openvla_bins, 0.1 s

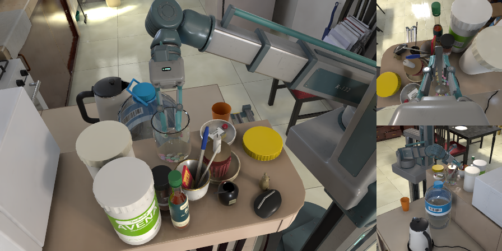R -35 -2 580, 8 99 -9, -100 8 -1, 13. Base. Camera 842, -4 -69 -72

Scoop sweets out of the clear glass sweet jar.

128 129 124 137 127 129 0 128 128 128
